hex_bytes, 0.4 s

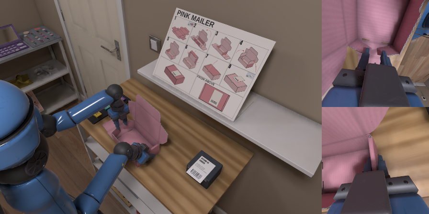R -56 936 633, 45 77 44, 65 6 -76, 19. L -211 890 790, 0 100 1, -77 1 -64, 35. Base. Camera 1808, 0 70 72, 100 0 0

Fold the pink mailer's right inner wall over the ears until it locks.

83C7F07A07AA8167B3FFF800800800800800800987800800800
